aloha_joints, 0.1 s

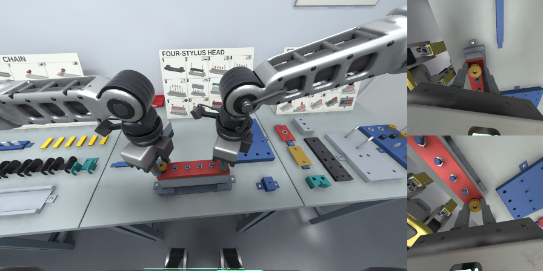R joints 111 25 -110 124 -79 71 -158, 315 -57 988, 0 0 -100, 94 -33 0, 25. L joints 85 40 -84 132 89 -95 162, 301 114 988, 0 0 -100, 95 -32 0, 33. Torso joints 440. Base. Head 0 48. Camera 119 0 1311, 67 0 -74, 0 -100 0
[1.484, 0.706, -1.467, 2.303, 1.557, -1.654, 2.834, 0.30, 1.942, 0.440, -1.922, 2.158, -1.385, 1.234, -2.751, 0.23, 0.440, 0.000, 0.000, 0.000, 0.001, 0.837]

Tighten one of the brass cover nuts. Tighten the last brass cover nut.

[1.484, 0.706, -1.467, 2.303, 1.557, -1.654, 2.832, 0.00, 1.942, 0.441, -1.923, 2.157, -1.385, 1.234, -2.751, 0.00, 0.439, 0.000, 0.000, 0.000, 0.002, 0.836]
